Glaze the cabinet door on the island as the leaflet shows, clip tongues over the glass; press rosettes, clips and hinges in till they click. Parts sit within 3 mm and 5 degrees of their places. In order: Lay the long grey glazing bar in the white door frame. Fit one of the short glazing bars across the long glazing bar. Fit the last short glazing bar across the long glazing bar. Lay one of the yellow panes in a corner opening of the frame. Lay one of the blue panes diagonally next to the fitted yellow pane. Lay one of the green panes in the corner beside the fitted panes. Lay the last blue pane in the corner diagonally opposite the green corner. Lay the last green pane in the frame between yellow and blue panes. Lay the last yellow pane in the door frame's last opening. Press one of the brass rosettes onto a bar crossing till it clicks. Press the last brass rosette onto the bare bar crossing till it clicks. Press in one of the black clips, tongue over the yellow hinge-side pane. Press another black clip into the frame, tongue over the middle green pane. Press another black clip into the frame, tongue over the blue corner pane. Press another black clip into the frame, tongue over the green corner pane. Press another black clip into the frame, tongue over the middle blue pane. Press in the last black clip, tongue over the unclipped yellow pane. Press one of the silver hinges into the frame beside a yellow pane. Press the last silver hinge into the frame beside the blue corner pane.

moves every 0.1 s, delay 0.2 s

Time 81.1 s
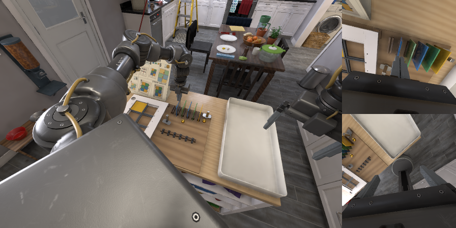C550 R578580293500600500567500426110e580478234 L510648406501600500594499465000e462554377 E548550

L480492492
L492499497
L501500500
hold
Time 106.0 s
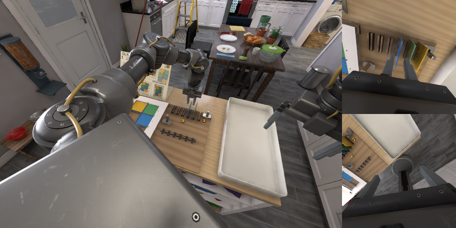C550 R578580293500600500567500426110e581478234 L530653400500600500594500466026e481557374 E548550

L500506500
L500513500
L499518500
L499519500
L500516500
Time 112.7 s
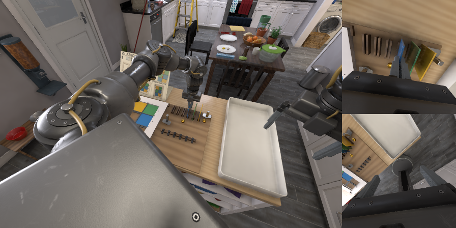C550 R578580293500600500567500426110e581478234 L530661400500600500594500465003e483563373 E548550

L500494500
L500494500
L500494499
L500494499
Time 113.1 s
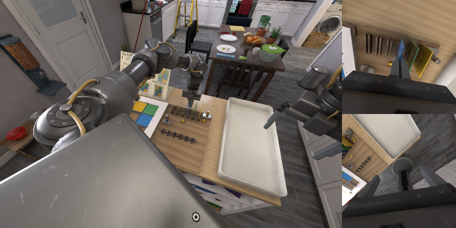C550 R578580293500600500567500426110e581478234 L530658400500600500594500465003e482561373 E548550

L500497500
hold
hold
L500493500
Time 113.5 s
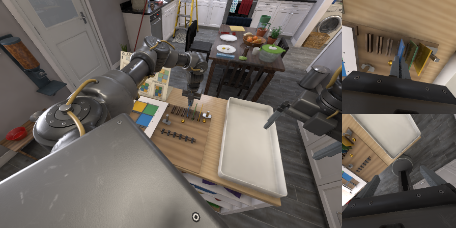C550 R578580293500600500567500426110e581478234 L530657400500600500594500465003e482560374 E548550

L499485499
L496475498
L490470497500500501500
Re500500500 L476470494501500503500e475477505
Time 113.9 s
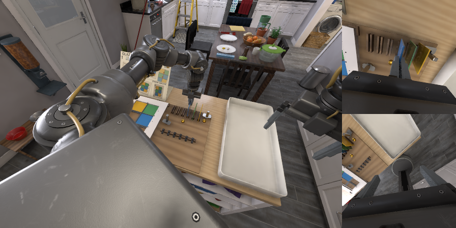C550 R578580293500600500567500426110e580478234 L529651400500600500594500465003e479557374 E548550

L461476490501500504500e464475506
L451488488501500504500e459482504
L447498487501499505500e457492503
L446504487501500505500e457499501
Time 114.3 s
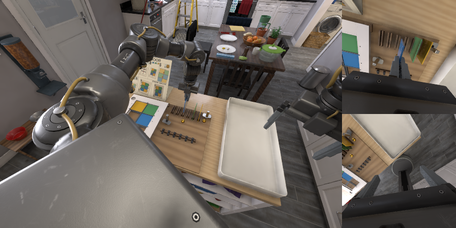C550 R578580293500600500567500426110e580478234 L517641397497600502594504465003e465547377 E548550

L447506487501500505500e458502499
L448506487501500505500e461501497
L448507487502500505500
L449506487502500505500
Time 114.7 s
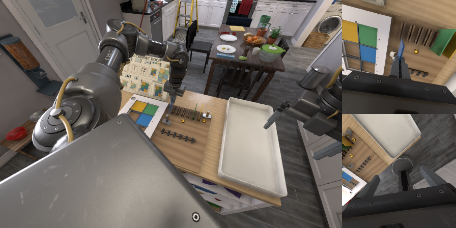C550 R578580293500600500567500426110e581478234 L495643392490599504593511466003e448548376 E548550

L447507486501500505500
L447507487501500505500
L448507487501500505500
L448507487502500505500
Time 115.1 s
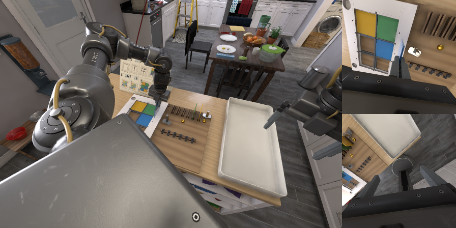C550 R578580293500600500567500426110e581478234 L470647386482598507592519466003e431550373 E548550

L448507487502500505500
L448506486502500505500
L448506487501500505500
L448507487501499505500
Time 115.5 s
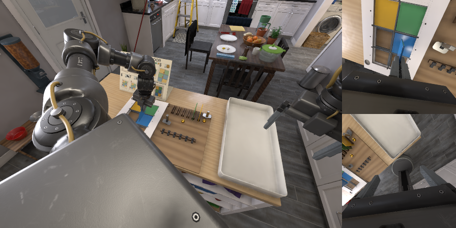C550 R578580293500600500567500426110e581478234 L450650381476597509591526467003e414553366 E548550

L451507488502499505500
L457507489502500504500
L464508490501500504500
L474509493501500503500
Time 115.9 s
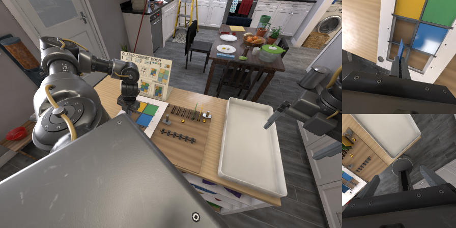C550 R578580293500600500567500426110e581478234 L429653376469595511589533468003e400555357 E548550

L484509496
L492508498
L498506499
L500503500
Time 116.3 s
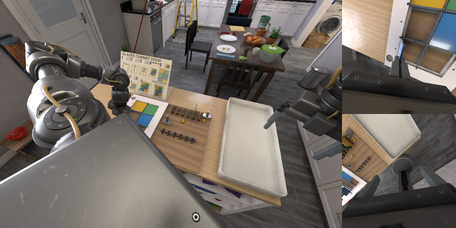C550 R578580293500600500567500426110e581478234 L419657373466593512588536468003e396556353 E548550

L501501500
hold
hold
hold
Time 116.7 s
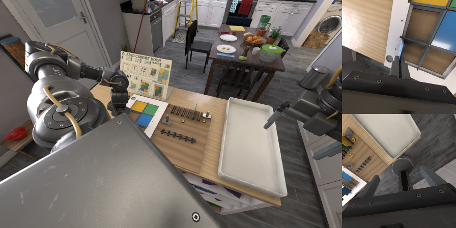C550 R578580293500600500567500426110e581478234 L419658373467593512588536468003e396556354 E548550

L500501500
L500503501
L500505501
L499504498
L499503497
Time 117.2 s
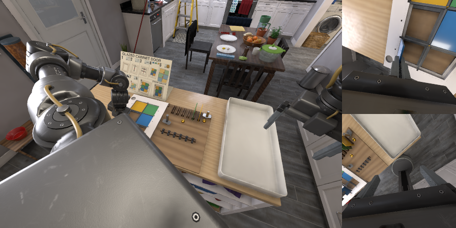C550 R578580293500600500567500426110e581478234 L419659374467593512588536468003e397556354 E548550

L500503497
L500504499
L500504500
L501504500
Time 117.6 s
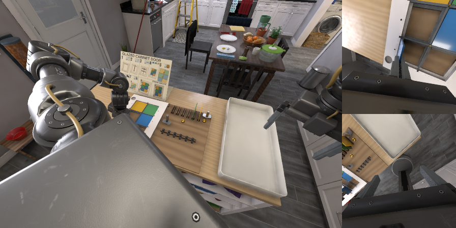C550 R578580293500600500567500426110e581478234 L419661373467593513588536468003e397556354 E548550

L501502500
hold
hold
hold
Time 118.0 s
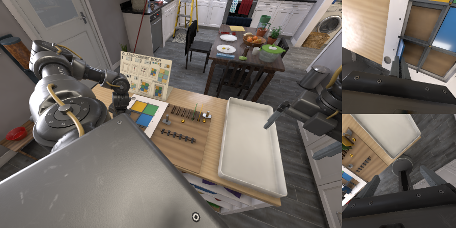C550 R578580293500600500567500426110e580478234 L419662373466593512588536468004e398556355 E548550

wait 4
L500500500500500500537
hold
hold
hold
